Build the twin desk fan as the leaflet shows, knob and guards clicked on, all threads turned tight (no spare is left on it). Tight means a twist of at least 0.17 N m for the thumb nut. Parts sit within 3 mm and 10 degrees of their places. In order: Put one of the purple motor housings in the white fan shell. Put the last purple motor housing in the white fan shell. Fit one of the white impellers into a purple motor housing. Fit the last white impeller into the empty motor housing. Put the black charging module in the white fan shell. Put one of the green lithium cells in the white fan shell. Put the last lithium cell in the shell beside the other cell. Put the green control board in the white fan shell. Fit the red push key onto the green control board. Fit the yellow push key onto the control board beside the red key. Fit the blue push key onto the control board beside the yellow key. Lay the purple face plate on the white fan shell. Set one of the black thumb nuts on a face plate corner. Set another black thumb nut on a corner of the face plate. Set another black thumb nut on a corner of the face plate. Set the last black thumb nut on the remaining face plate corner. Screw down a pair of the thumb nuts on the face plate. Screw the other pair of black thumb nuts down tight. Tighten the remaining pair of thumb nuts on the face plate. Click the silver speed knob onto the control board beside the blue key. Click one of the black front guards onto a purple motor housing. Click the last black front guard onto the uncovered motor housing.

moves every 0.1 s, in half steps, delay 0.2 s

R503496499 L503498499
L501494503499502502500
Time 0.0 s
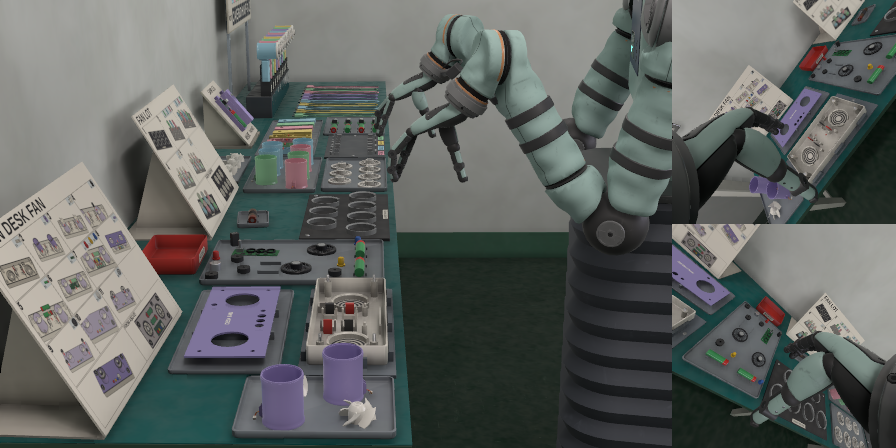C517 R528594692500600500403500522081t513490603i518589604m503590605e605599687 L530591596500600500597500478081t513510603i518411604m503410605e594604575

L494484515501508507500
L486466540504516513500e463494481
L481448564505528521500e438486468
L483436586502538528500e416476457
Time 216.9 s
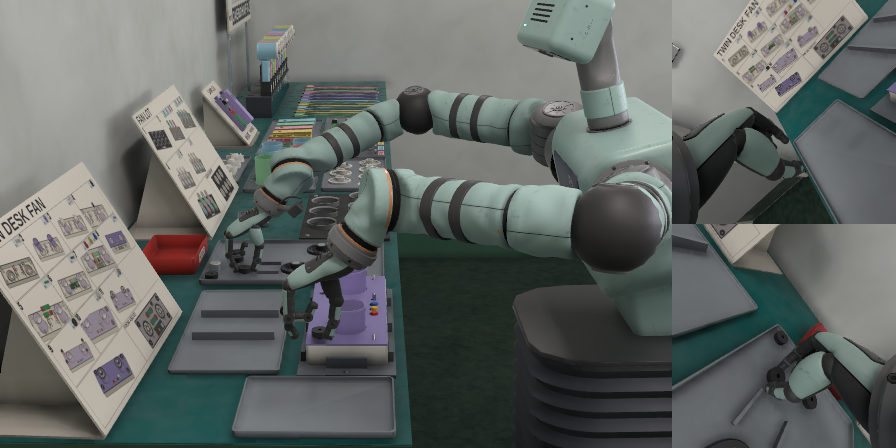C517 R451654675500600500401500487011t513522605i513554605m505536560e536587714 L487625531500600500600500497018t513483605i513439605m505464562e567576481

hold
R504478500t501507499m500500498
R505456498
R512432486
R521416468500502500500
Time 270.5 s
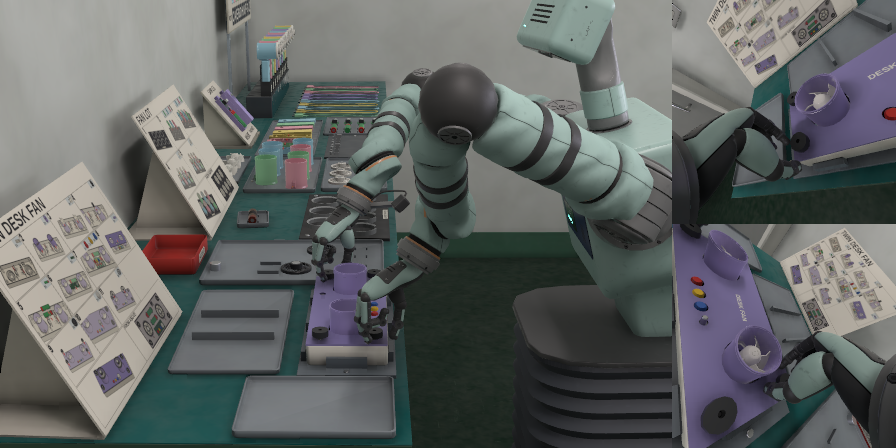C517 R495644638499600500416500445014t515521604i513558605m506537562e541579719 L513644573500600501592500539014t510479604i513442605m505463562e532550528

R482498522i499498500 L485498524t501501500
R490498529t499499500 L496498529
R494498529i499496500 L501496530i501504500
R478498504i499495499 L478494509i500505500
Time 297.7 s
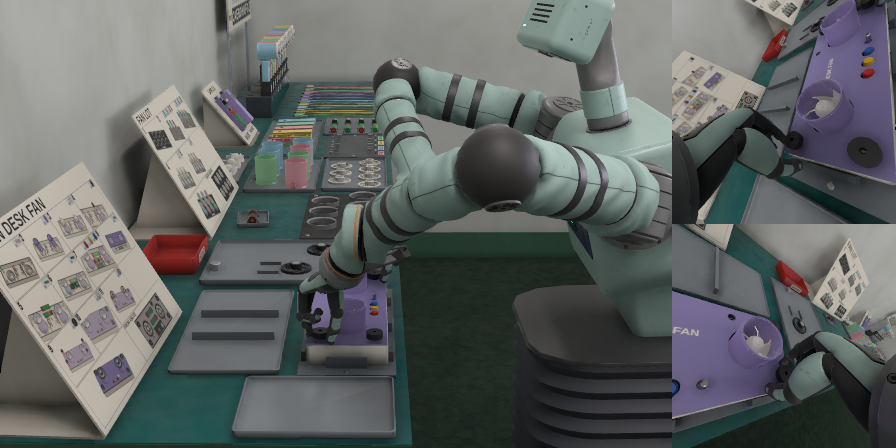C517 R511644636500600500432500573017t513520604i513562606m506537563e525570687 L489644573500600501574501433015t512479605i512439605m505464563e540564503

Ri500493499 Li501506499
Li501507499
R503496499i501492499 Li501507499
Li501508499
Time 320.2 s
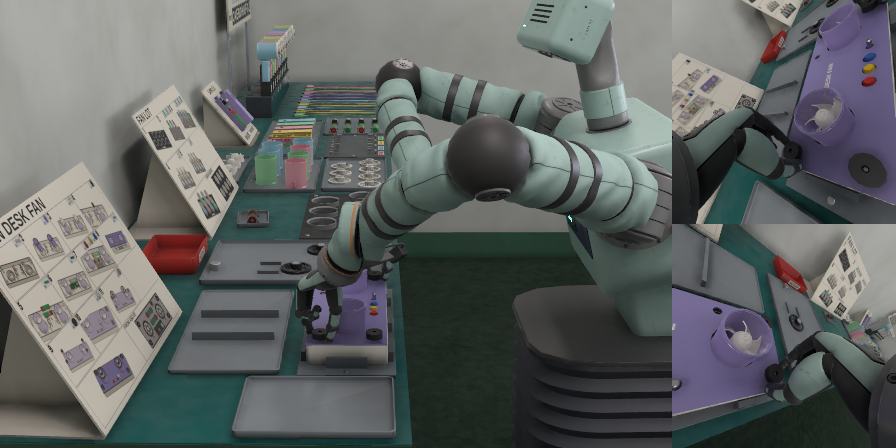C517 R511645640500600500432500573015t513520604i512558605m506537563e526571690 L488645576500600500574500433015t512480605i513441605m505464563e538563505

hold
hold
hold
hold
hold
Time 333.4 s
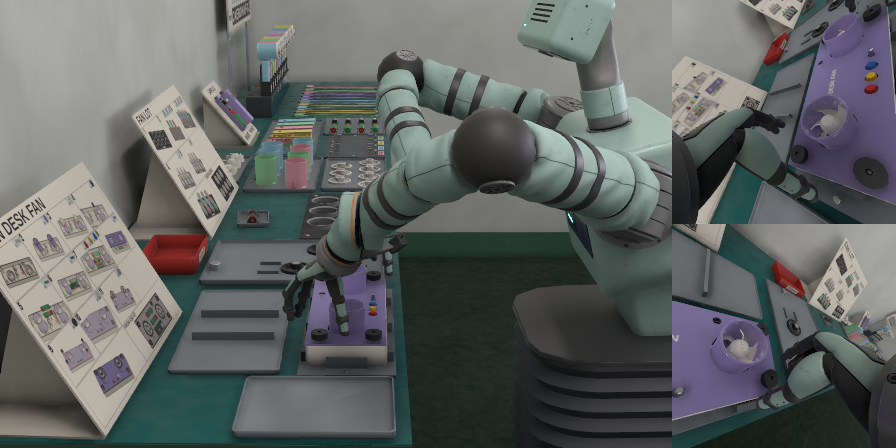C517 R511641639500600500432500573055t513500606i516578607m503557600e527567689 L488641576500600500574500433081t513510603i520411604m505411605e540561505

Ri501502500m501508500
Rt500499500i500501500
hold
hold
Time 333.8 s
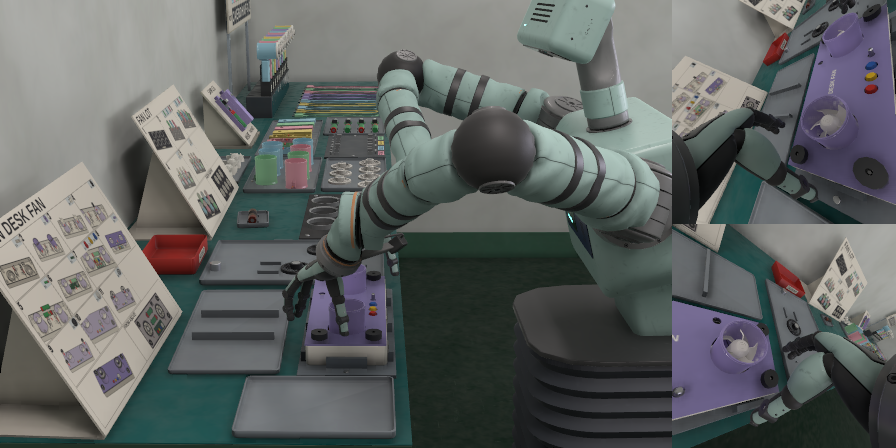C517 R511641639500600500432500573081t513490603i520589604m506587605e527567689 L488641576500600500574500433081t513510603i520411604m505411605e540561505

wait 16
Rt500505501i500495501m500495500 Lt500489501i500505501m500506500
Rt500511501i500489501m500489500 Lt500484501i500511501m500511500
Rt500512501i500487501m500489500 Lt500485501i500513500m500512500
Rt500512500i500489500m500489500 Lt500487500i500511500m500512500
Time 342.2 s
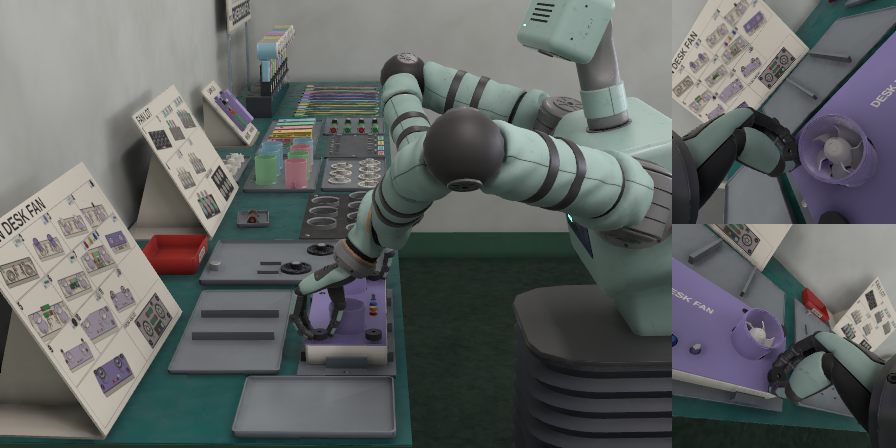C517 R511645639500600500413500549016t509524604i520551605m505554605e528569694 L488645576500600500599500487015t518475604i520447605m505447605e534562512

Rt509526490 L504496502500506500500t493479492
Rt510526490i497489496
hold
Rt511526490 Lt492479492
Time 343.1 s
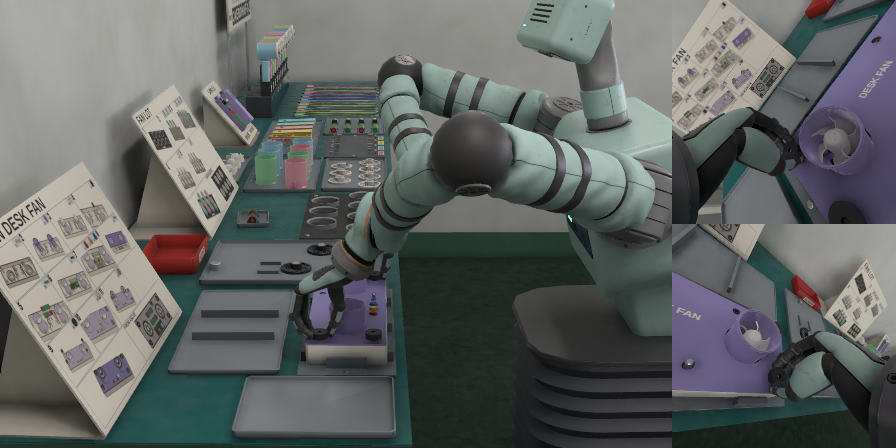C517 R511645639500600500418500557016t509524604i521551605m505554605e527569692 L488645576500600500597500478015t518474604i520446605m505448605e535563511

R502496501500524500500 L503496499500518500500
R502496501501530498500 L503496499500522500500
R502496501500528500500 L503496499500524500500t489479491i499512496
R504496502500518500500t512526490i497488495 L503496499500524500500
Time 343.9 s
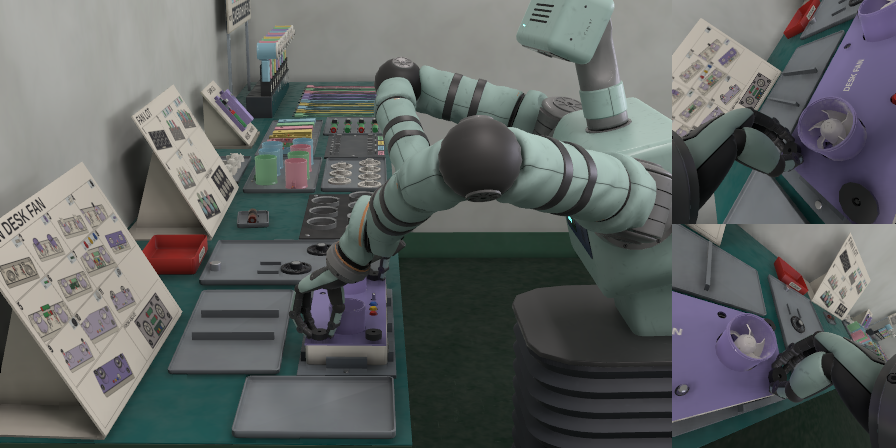C517 R511645639500600500432500573015t509525604i521550605m505554605e526570689 L488645576500600500590500456015t517475604i520446605m505447605e537564507

hold
L503496499500502500500
Rt515526490i496487495
hold
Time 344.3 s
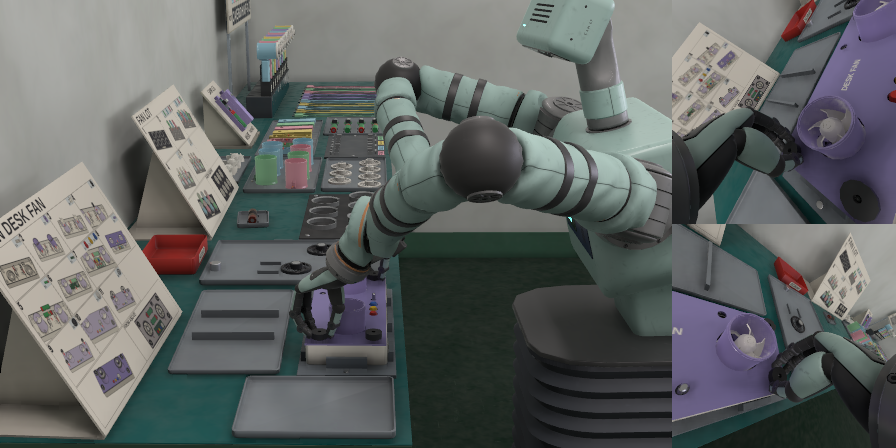C517 R511645639500600500432500573015t510525604i521550605m505554605e526570688 L488645576500600500589500455015t517475604i521446605m505447605e537564507

hold
L503496499500512500500e500494504
L503496499500522500500
L502496501499526502500
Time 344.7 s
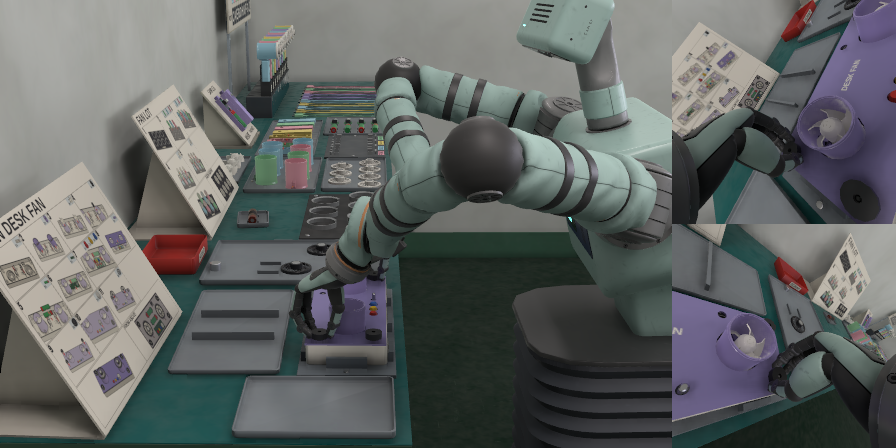C517 R511645639500600500432500573015t511525605i521550606m504554605e526570689 L488645576500600500589500455015t517475604i521446605m505447605e537564507

L502496501499526502500
L503496499500516500500
hold
hold
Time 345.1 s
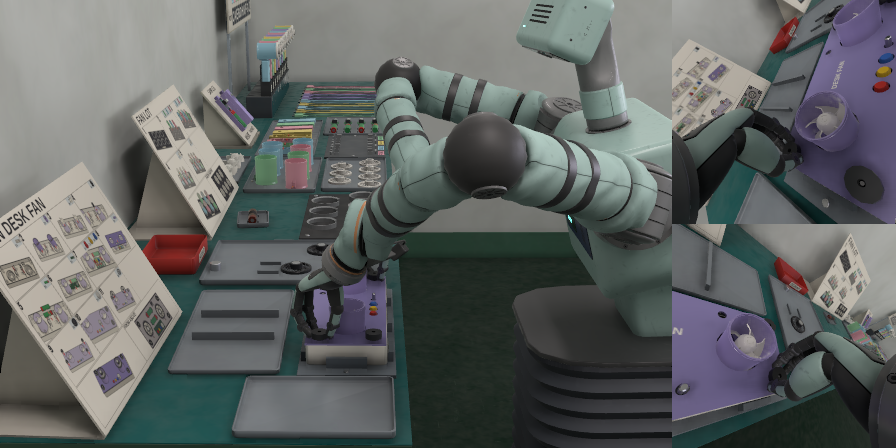C517 R511645639500600500432500573015t512525605i521551606m504554605e526570689 L488645576500600500580500440015t517475604i521446605m505447605e538562506

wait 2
Rt507514496i498493498m500493498 Lt496490497i499506498m500504498
Rt500499500i500499500m500499500 Lt501500500i500501500m500501500
Ri500501500m500501500 Lt499501500i500499500m500499500
Rt501499500i500502500m500501500 L504496502t498502500i500499500m500498500
Rt501499500i499503500m500502500 Lt497502500i500498500m500497500
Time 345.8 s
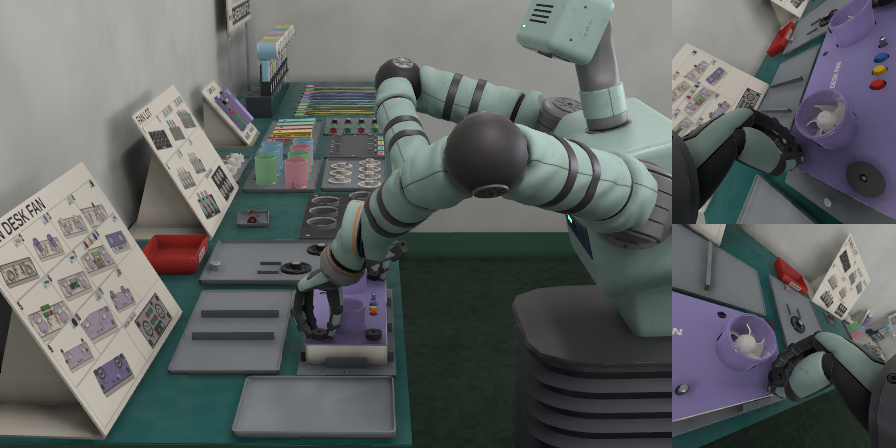C517 R511645639500600500432500574018t510522605i521551606m504555606e526570689 L488645576500600501580500439017t520476604i521445606m504447605e538562506

Rt501498500i499503500m500503500 Lt498503500i500498500m500497500
Rt502493499i499509499m500508499 Lt497506500i500495500m500493500
R502498501t502495500i499509499m501505500 Lt496505500m501495500
Rt501497500i499506500m501502500 Li499497500
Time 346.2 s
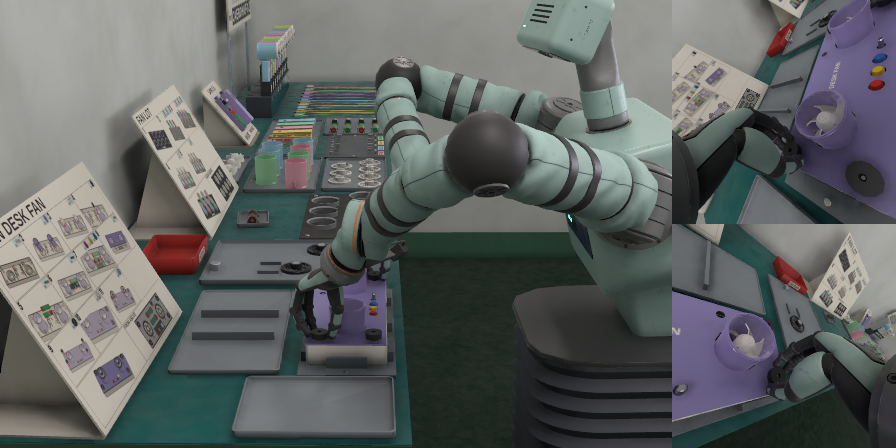C517 R511645639500600500433500574026t511520605i521557606m504559605e526570689 L488644576500600501579500439025t517479604i521442606m504442605e538562506

Ri500501500 Lt497501500
Rt500501500i500499500
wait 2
R502498501500492500500
R502498501500480500500
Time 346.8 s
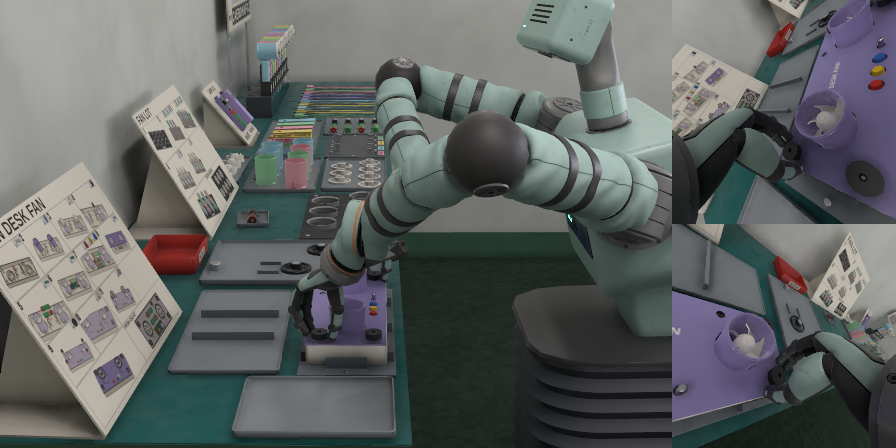C517 R511645639500600500433500574032t512517605i520562605m505561605e526570689 L488645576500600500579500439031t513483604i520439606m505439605e538562506

R502496501500462500500e508504529
R501496503499448502500
R503496504499442502500
R504496502500442500500
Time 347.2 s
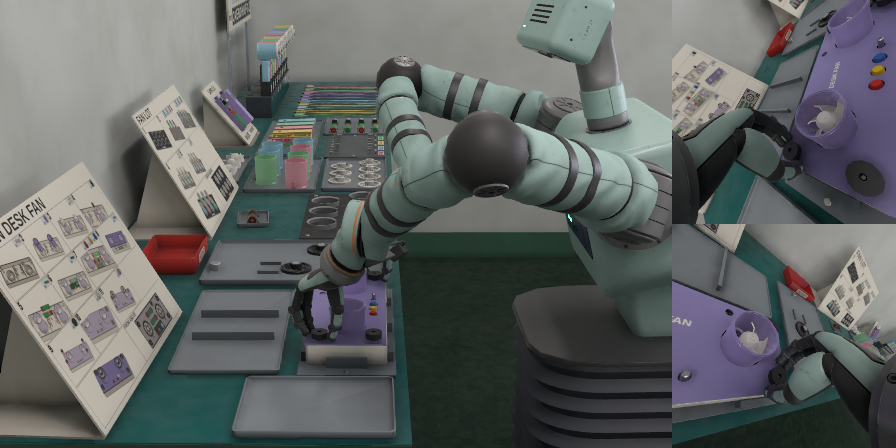C517 R511645639500600500422500562032t513517605i520562605m505561605e527570691 L488645576500600501579500439031t513483604i520439606m505439605e538562506

R502496501500456500500
R502498501500474500500
R502498501500488500500
hold
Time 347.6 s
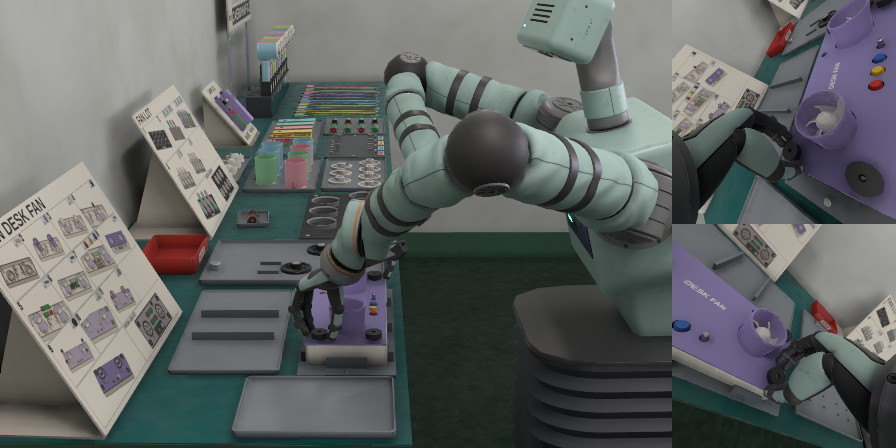C517 R511645639500600500403500524032t513517605i520562605m505561605e531569701 L488644576500600500579500439031t513483604i520439606m505439605e538562506

hold
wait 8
R504498500t500503500i500497500m500497500
Rt500505500i500495500m500494500
Rt500505500i500495500
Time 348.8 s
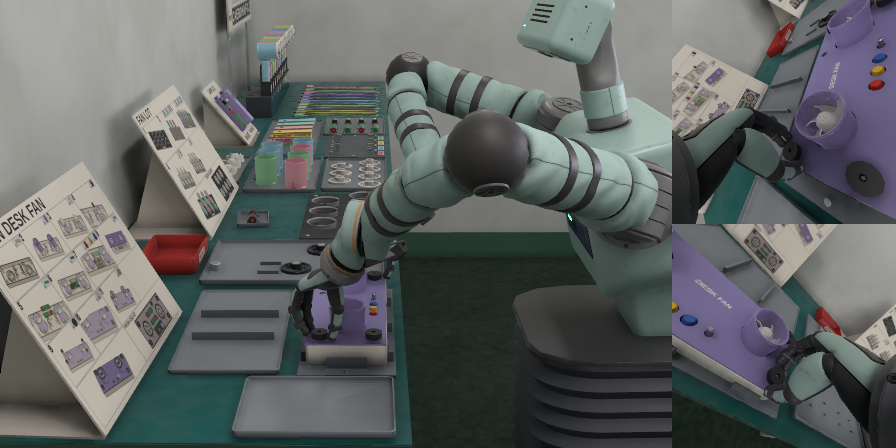C517 R511645639500600500402500521031t513518605i520561605m505561605e532569702 L488644576500600500579500439031t513483604i520439606m505439605e538562506

R502496501t500505500i500495500m500494500
Rt500505500i500495500m500494500
Rt500500499i500495500m500494500
Rt500503499i500499500m500498499
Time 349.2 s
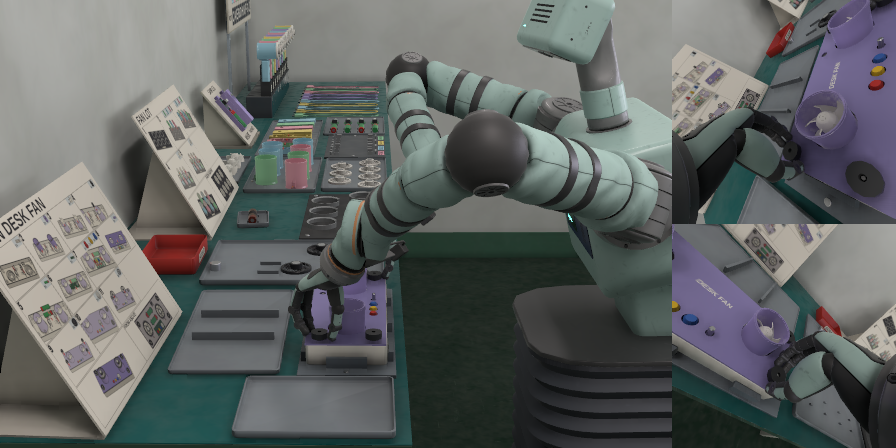C517 R511645639500600500402500521021t513522605i520556605m505555606e532569702 L488644576500600500579500439031t513483604i520439606m505439605e538562506

Rt501512497i499496498m500495497
Rt502521494i498492497m499491496
Rt503526491i498489496m499488495
Rt502525491
R502496501499512502500
R502496501499524502500t501517494i499492498m500491496
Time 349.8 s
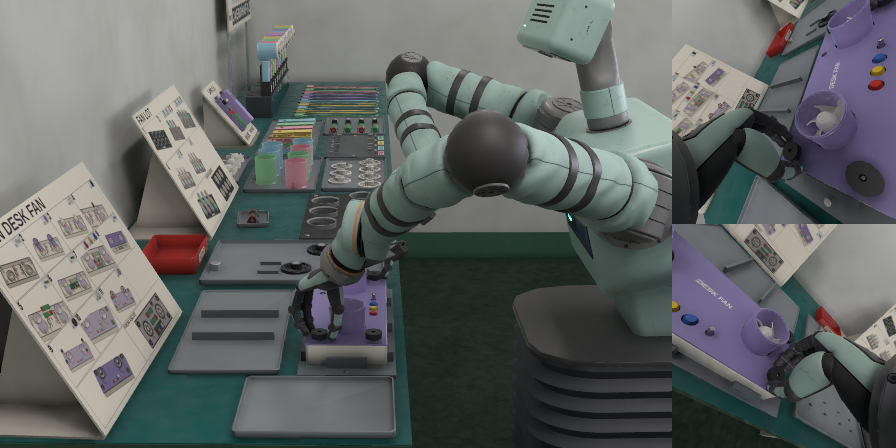C517 R511645639500600500402500521017t513524605i520553605m505553606e532569702 L488644576500600500579500439031t513483604i520439606m505439605e538562506

R502496501500528500500
R502496501500528500500i499493498
R502496501500528500500t502517495
R504496502500528500500t504519493i499492497m499489495
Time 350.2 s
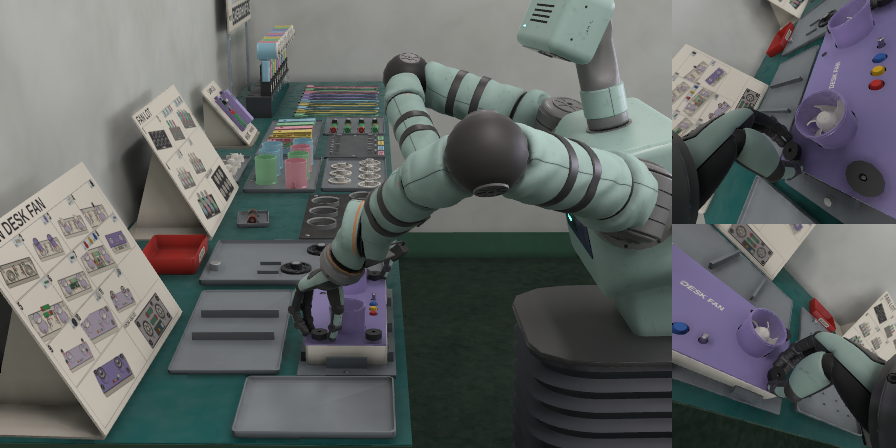C517 R511645639500600500406500535017t512524604i520553605m506554606e530569698 L488645576500600500579500439031t513483604i520439606m505439605e538562506

R504496502500530500500t505522492i498492497m499487494
R503498504500528500500t506524492i498491497m499486494
R503496504500516500500t507523492
Rt509523491m498485493
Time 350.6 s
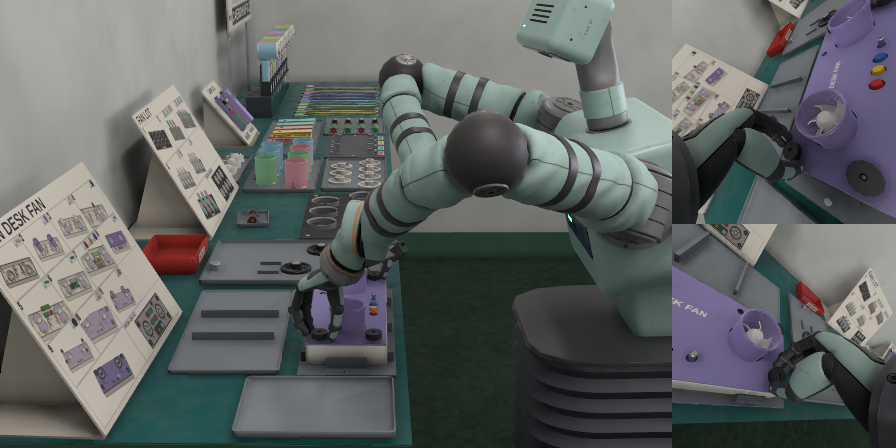C517 R511645639500600500416500554016t509525604i520552605m506555606e528569693 L488645576500600501579500439031t513483604i520439606m505439605e538562506

hold
R504496505500502500500
Rt510524491
hold
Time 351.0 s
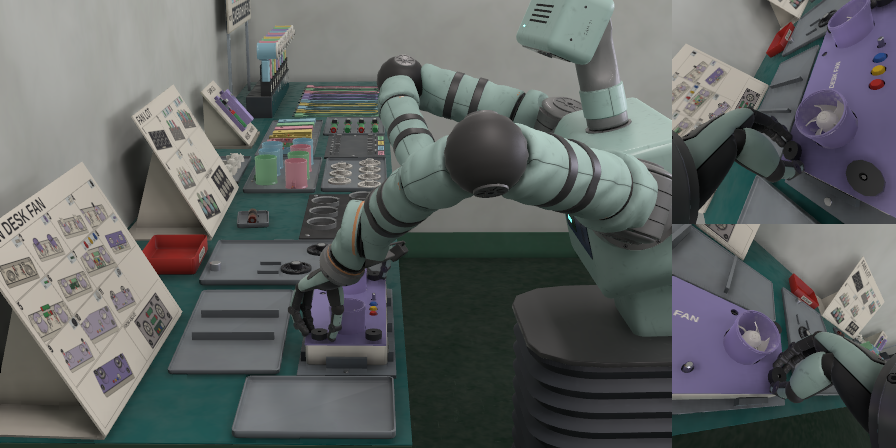C517 R511645639500600500420500560016t508525604i520551605m505554606e527569692 L488645576500600501579500439031t513483604i520439606m505439605e538562506

hold
R503496504500510500500
R503496504500518500500t510523491i497490496m500487494
R504496502498520499500
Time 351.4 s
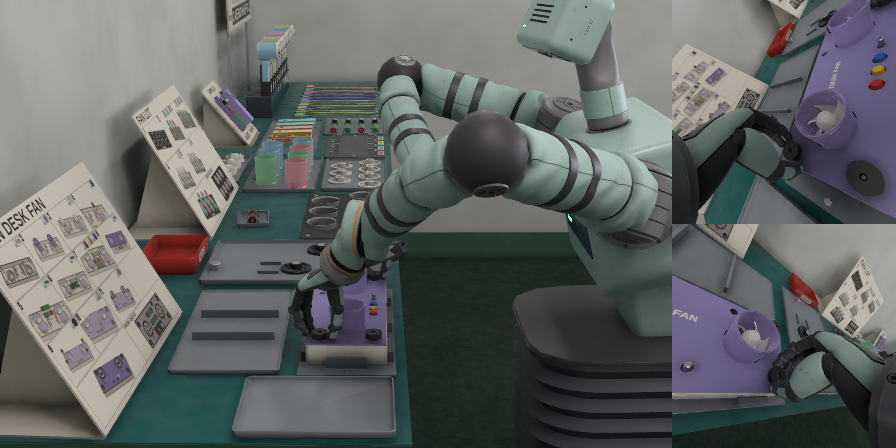C517 R511645639500600500421500561015t509525604i521552605m504553605e527569692 L488645576500600501579500439031t513483604i520439606m505439605e538562506

R504496502498520499500
R503496504500514500500
Rt512523491
hold
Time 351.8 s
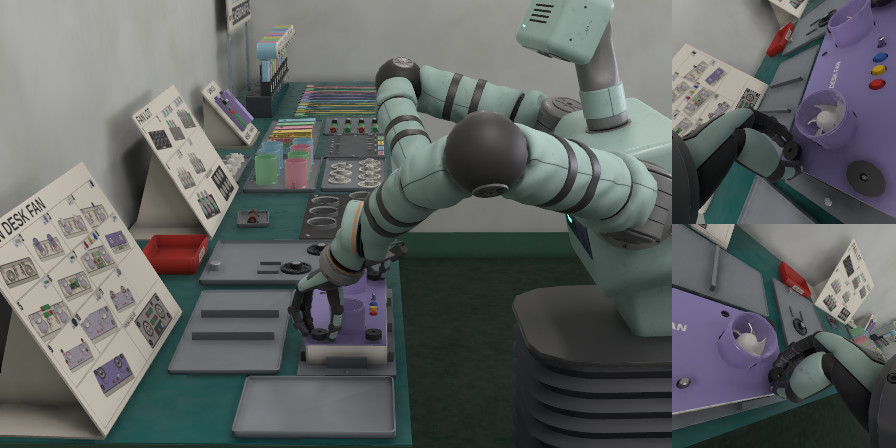C517 R511645639500600499430500571015t509525604i520551605m504554605e526570689 L488645576500600501579500439031t513483604i520439606m505439605e538562506

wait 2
Rt507512497i499495499m500493498
Rt499500500i500499500m500499500
Rt500499500i500501500m500501500
Rt501499500i499502500m500501500
Rt501498500i499503500m500502500
Rt501498500i499502500m500503500
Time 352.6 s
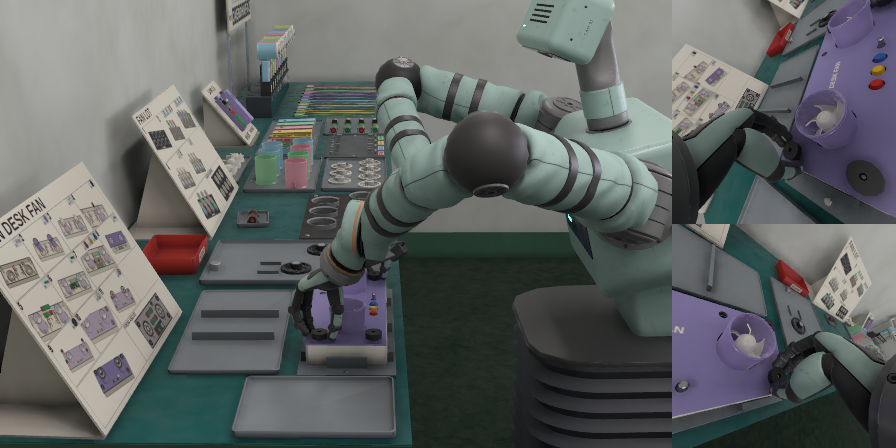C517 R511645639500600500431500572018t508523604i521552605m504555606e526570689 L488645576500600501579500439031t513483604i520439606m505439605e538562506

R504498502t502494500i500506500m500505500
Rt503495500i500507500m501504499
Rt503497500i500504500
hold
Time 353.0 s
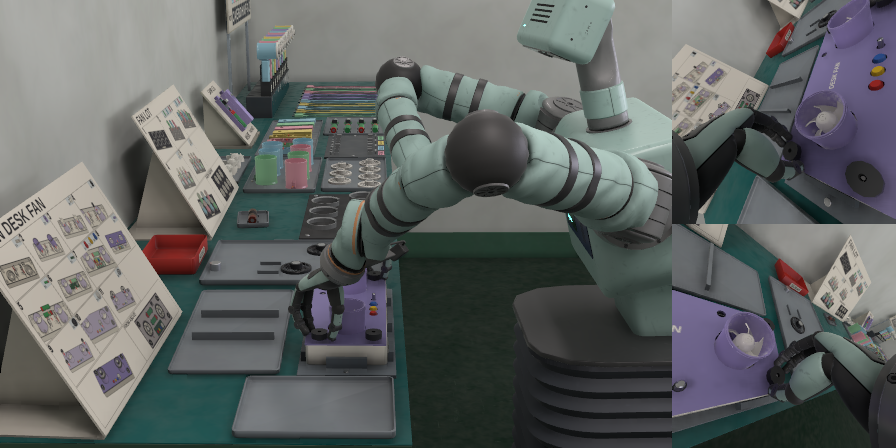C517 R511645639500600500431500572027t510519604i521558605m504559606e526570689 L488644576500600500579500439031t513483604i520439606m505439605e538562506

hold
Rt501500500
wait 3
L503498504500502500500t500497500i500504500m500503500
Lt500495500i500506500m500505500
Li500507500m500505500
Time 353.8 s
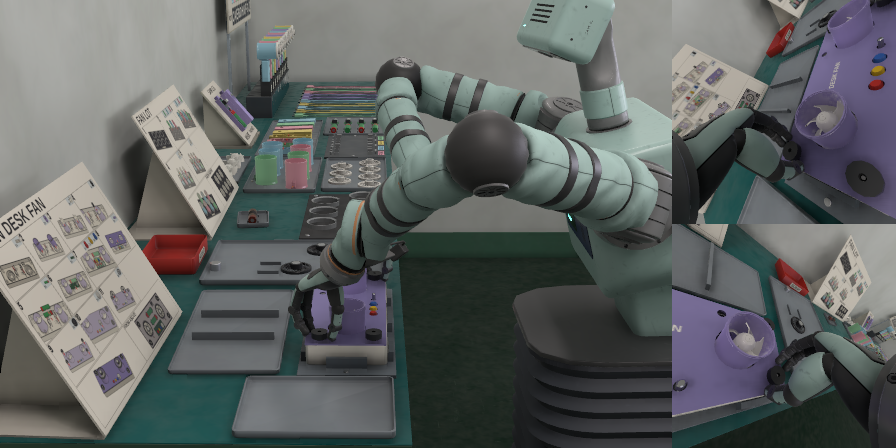C517 R511645639500600500431500572031t512517604i521561605m505561605e526570689 L488645576500600501579500439031t513483604i520439606m505439605e538562506

Lt500496500i500507499m500505500
Lt500496500i500507499m500505500
Lt500501500i500501500m500503500
Lt500492498i499505498m500503498
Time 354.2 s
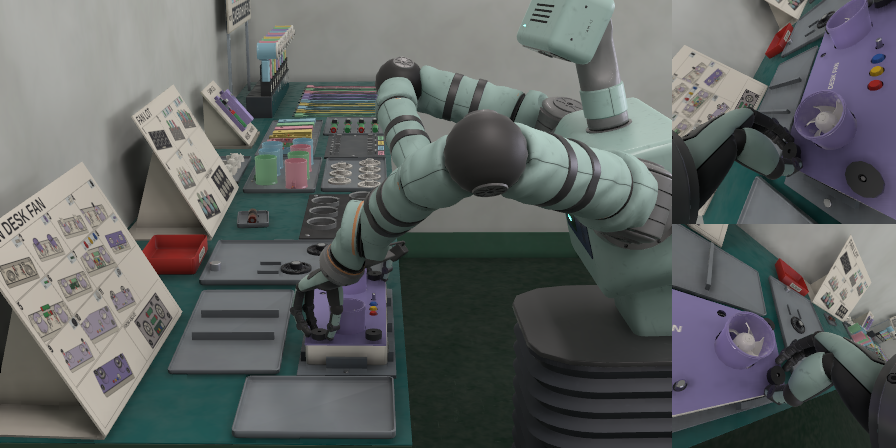C517 R511645639500600500431500572031t513517604i521561605m505561605e526570689 L488645577500600501579500438019t513478605i520446606m505446606e538562507

Lt501483495i498509497m500507496
Lt502477492i498513496m499510495
L503496499500510500500
L502496501500518500500t503478492i498514495m499511496
L502496501499522502500
L502496501499524502500m500510496
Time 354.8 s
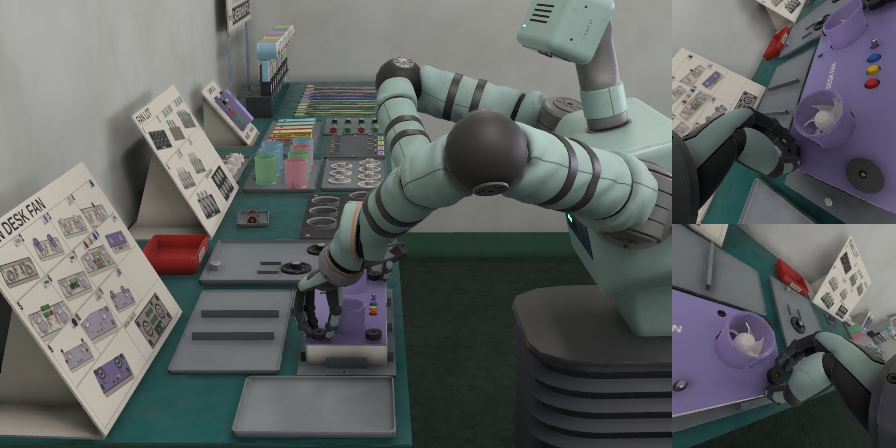C517 R511645639500600500431500572031t513517604i521561605m505561605e526570689 L488645577500600501574500433016t513476604i520446606m504447605e538561507

L504496502500522500500
L502496501500520500500
L502496501500514500500
L504496502t498478492
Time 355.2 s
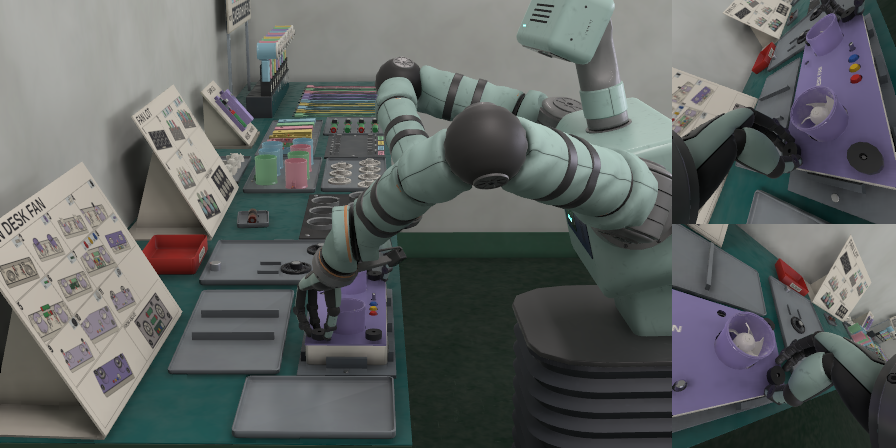C517 R511645639500600500431500572031t513517604i521561605m505561605e526570689 L488645577500600500564500423016t515476604i520447606m504448605e538560508

hold
hold
hold
hold
hold
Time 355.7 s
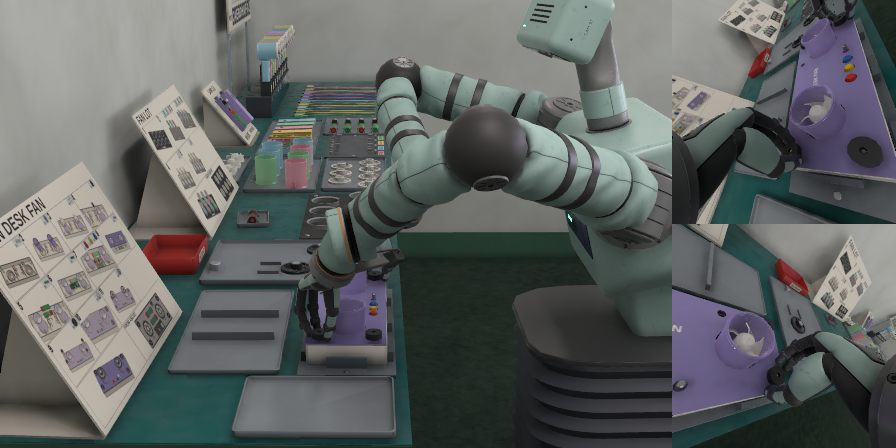C517 R511645639500600500431500572031t513517604i521561605m505561605e526570689 L488645576500600501560500420015t516476604i520447606m504448605e538561508

L506496501t496479492m501508496
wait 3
L504496502499514502500
L504496502499526502500
L504496502500530500500
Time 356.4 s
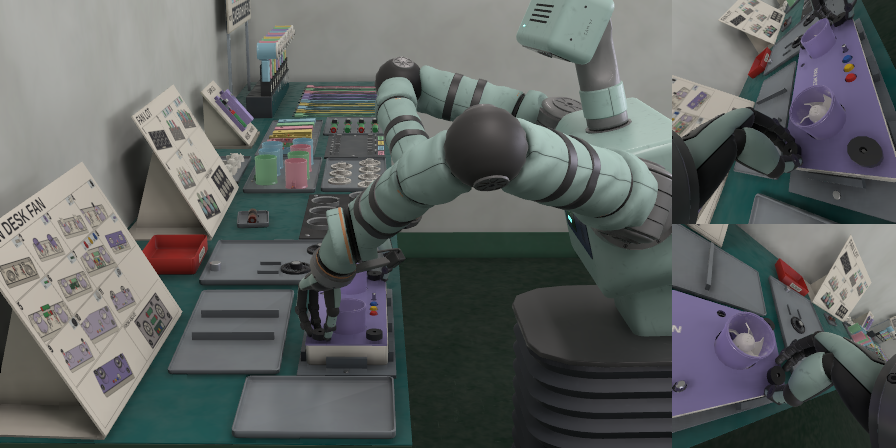C517 R511645639500600500431500572031t513517604i521561605m505561605e526570689 L488645576500600501561500420016t515476604i520447606m505448605e538561507

L505496503500528500500t494479492
L505496503500518500500
L505496503500508500500
hold
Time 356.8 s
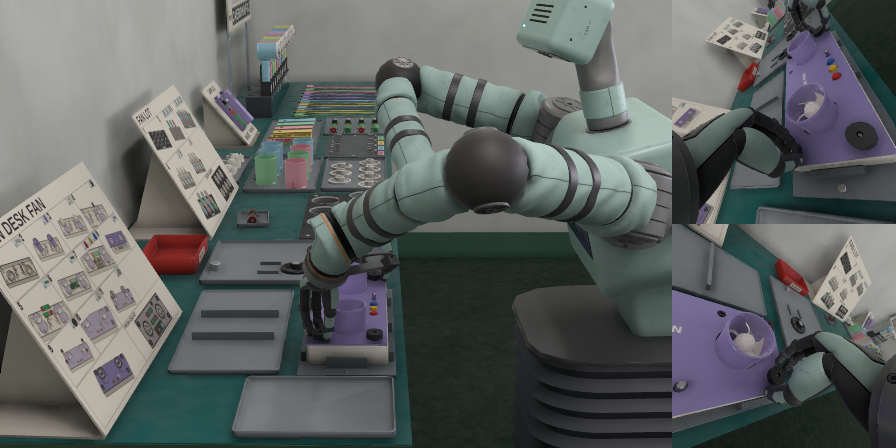C517 R511645639500600500431500572031t513517604i521561605m505561605e526570689 L488645576500600500544500410016t517476604i520447605m505448605e538567504

Lt492479492
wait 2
Lt496489497i499506498m500505498
Lt501500500i500501500m500501500
Lt500501500i500499500m500499500
Lt499501500i500498500m500498500
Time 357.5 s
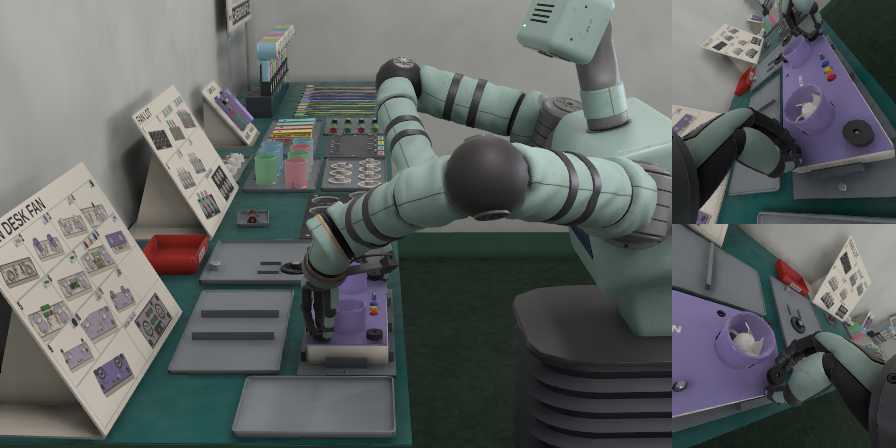C517 R511645639500600500431500572031t513517604i521561605m505561605e526570689 L489645577500600500541500409016t516476604i520448605m505447605e538568504

Lt499502500i500498500m500498500
Lt499502500i500497500m500497500
Lt498506500i500494500m500494500
Lt497504500
Lt497503500
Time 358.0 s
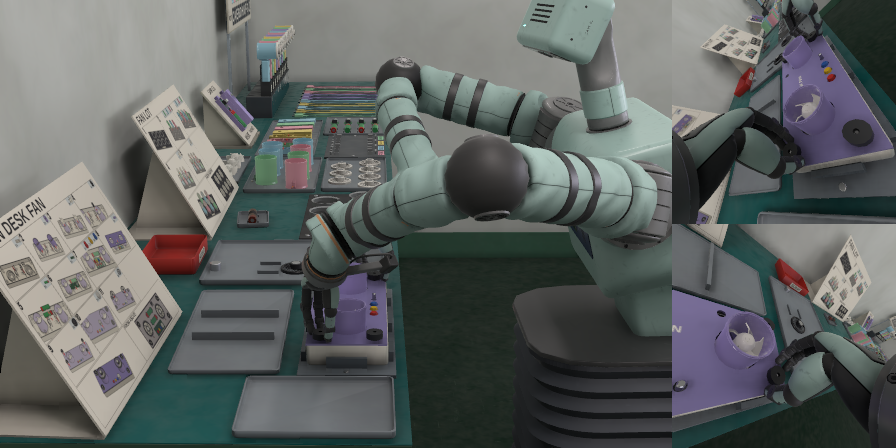C517 R511645639500600500431500572031t513517604i521561605m505561605e526570689 L489645577500600500541500409023t517479604i520444605m505444605e538568504

Lt497501500
Lt498500500
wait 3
L502496501
hold
hold
R502482501 L502482501
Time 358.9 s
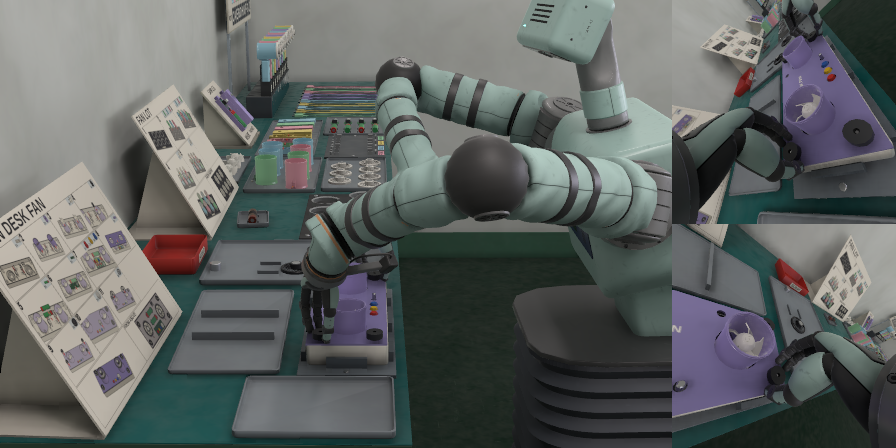C517 R511645639500600500431500572031t513517604i521561605m505561605e526570689 L489645577500600500541500409031t513482604i520439606m505439605e538568504

R502462501500496500500 L502464501
R497438501500486500500 L509444500500506500500e513478497
R495426502500474500500 L517430502500514500500e518478491
R490438502500458500500 L533444501500528500500
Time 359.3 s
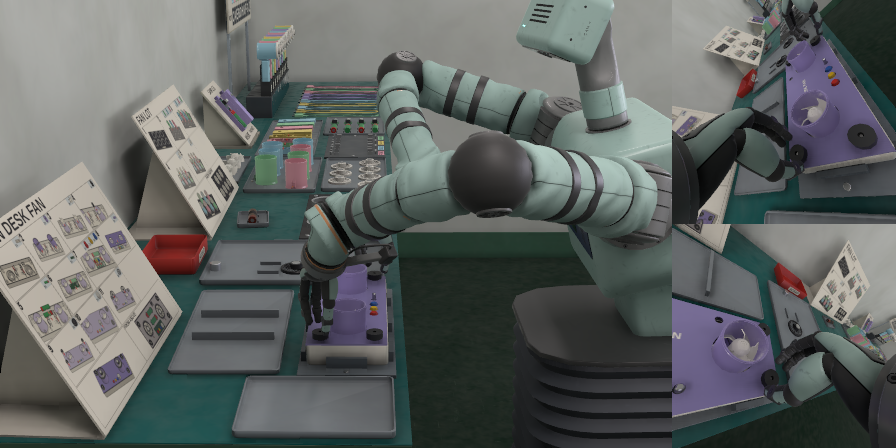C517 R511639639500600500429500570031t513517604i521561605m505561605e527567690 L489640576500600500540500408031t513482604i520439606m505439605e539567503

R483460503500446500500 L547466500500544500500
R479480502500438500500e525510557 L559486499500556500500
R477492502500436500500 L564496499500560500500
R480498503499434502500 L558502501499554497500
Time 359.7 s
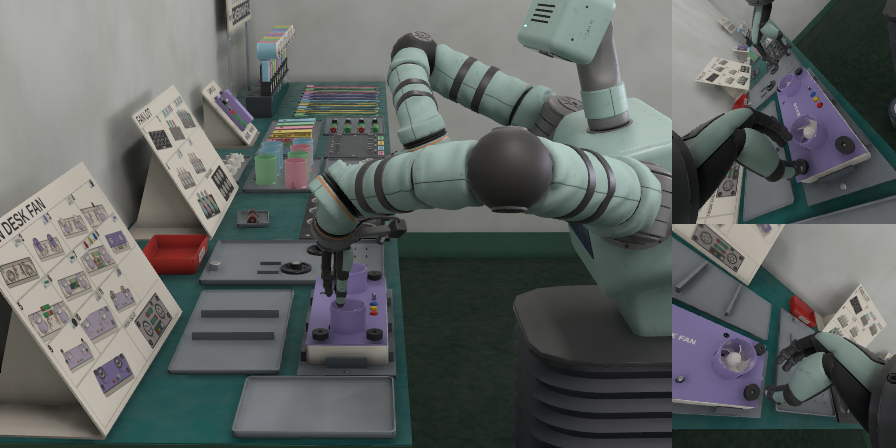C517 R508628639500600500409500542031t513517604i520561605m505561605e533560698 L497630576499600500516500401031t513482604i520439606m505439605e543565500

R481500502499434502500 L547508500499544497500
R481498502499434502500 L531526500500528500500
R481498502498434499500 L518542500500514500500
R479498502498434499500 L506542501
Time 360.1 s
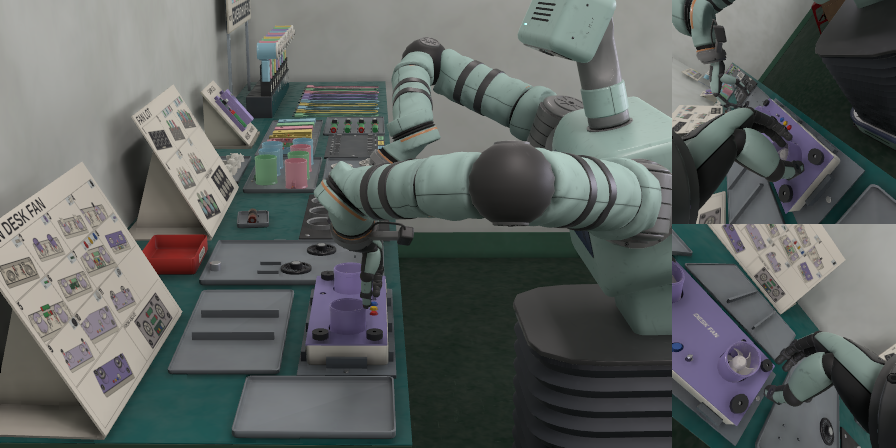C517 R502628639500600501401500487031t513517604i520561605m505561605e541565714 L508633576499600500478500402031t513482604i520439606m505439605e543570498

R479498502498434499500 L502536501
R479498501498434499500 L502526501
R479498501497436501500 L503520499e493504505
R484500501497446501500e500488496 L503514499e493502505
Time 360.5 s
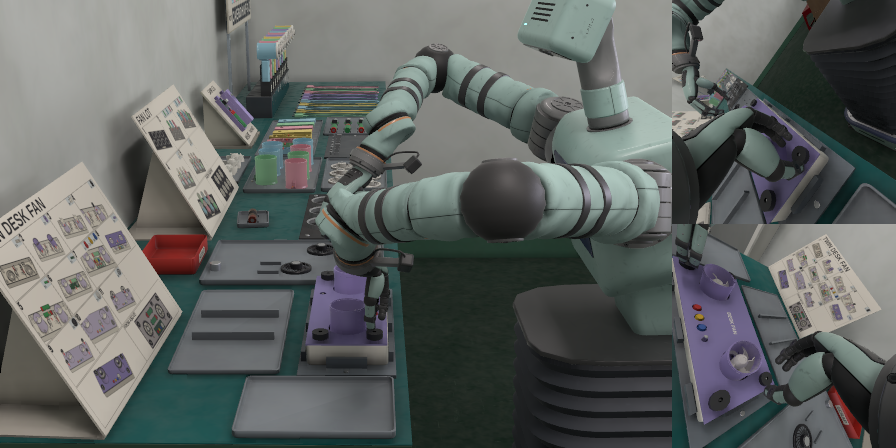C517 R497628640500600501420501440031t513517604i520561605m505561605e546569720 L509641576500600500476500403031t513482604i520439606m505439605e541574498

R493500501497470501500e500470487 L502510501
R498498499500492500500 L503506499
L503500499
hold
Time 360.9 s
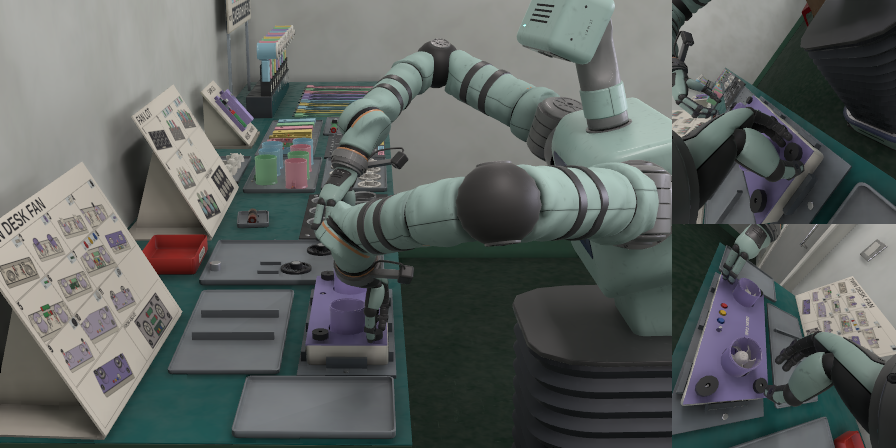C517 R495628640500600499437499422031t513517604i520561605m505561605e546566719 L509644576500600500476500403031t513482604i520439606m505439605e540574499

hold
R502484501e506454483 L502498501
R501476503e511440479 L502498501498500499500
R501480503499502502500
